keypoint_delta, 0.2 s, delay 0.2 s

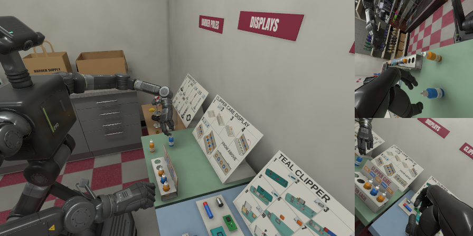R -100 558 362, 39 88 26, 74 -47 49, 9, tips 18 30 107, 18 64 107, 6 44 74, -10 40 66, -21 39 60. L -39 622 840, 41 89 -18, 40 0 92, 38, tips 15 -20 124, 24 -74 126, 6 -73 125, -10 -40 66, -21 -39 59. Base. Camera 729, 0 54 84, 100 0 0

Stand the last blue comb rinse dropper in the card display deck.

R500500500503498502497502498t500501500i500500500m500500500r500500500l500500500 L499518499499500497503500505t500500500i500500500m500500500r500500499l501500500 B500500500
